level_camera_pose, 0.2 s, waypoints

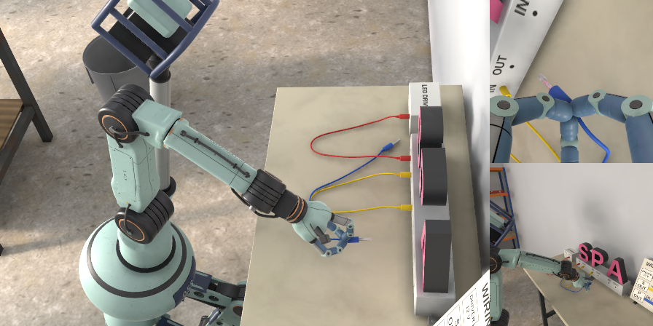R 50 1301 938, 66 75 -3, -75 66 6, 1, tips 0 -7 130, 8 3 133, -9 3 133. Base. Camera 2227, -10 73 68, 99 14 0
R512825484566575497425566506001t500500500i500500500m500500500 B500500500

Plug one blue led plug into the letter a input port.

R522828475567574491427567511000t500507496i483492486m516493488
